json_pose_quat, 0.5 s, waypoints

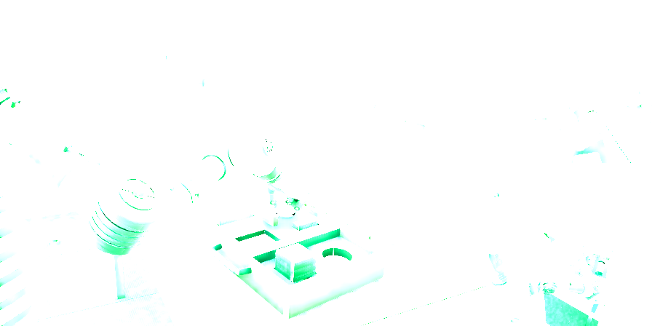R 505 -535 81, 39 28 -88, 57 -82 -1, 23, tips 15 20 124, 15 72 125, 7 45 63, -10 42 56, -22 42 51. Base. Camera -417 -859 495, 86 40 -31, 43 -90 2
{"arm": {"position": [0.505, -0.535, 0.081], "rotation": [0.077, -0.924, -0.290, -0.236], "gripper": 0.023, "thumb": [0.015, 0.020, 0.124], "index": [0.015, 0.072, 0.125], "middle": [0.007, 0.045, 0.063], "ring": [-0.010, 0.042, 0.056], "little": [-0.022, 0.042, 0.051]}, "base": [0.000, 0.000, 0.000]}

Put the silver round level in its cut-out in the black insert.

{"arm": {"position": [0.500, -0.539, 0.072], "rotation": [0.098, -0.904, -0.284, -0.305], "gripper": 0.008, "thumb": [0.016, 0.038, 0.120], "index": [0.017, 0.054, 0.121], "ring": [-0.011, 0.042, 0.056], "little": [-0.021, 0.042, 0.051]}}
